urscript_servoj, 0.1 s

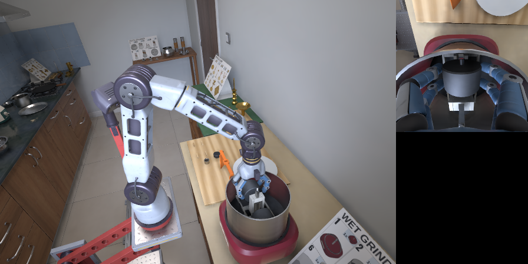R joints 21 7 119 0 54 -21, 678 -151 196, 1 0 -100, 100 0 1, 67, tips 18 -42 146, 18 42 146, -18 41 147, -18 -42 146. Torso joints 402. Base. Camera 419 -671 870, 14 81 -56, 96 -25 -12
servoj([0.3701, 0.1270, 2.0759, 0.0055, 0.9343, -0.3699])
rq_move(119)
set_thumb([0.018, -0.042, 0.146])
set_index([0.018, 0.042, 0.146])
set_middle([-0.018, 0.041, 0.147])
set_ring([-0.018, -0.042, 0.146])
set_torso([0.402])
set_base([0.000, 0.000, 0.0000])

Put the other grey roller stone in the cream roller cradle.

servoj([0.3697, 0.1450, 2.1024, 0.0058, 0.8884, -0.3699])
rq_move(149)
set_thumb([0.018, -0.005, 0.136])
set_index([0.018, -0.010, 0.127])
set_middle([-0.018, -0.010, 0.126])
set_ring([-0.018, 0.009, 0.128])
